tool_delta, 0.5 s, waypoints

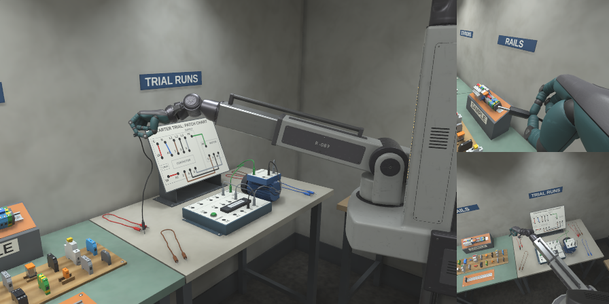R -325 268 1230, -52 78 -35, -85 -45 27, 0, tips 16 40 104, 21 51 102, 7 33 72, -8 29 65, -18 31 58. Base. Camera 667, 0 26 97, 100 1 0

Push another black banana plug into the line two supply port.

R496494498500499501500t502503499i500497498m500500503r499500502l501500504 B500500500
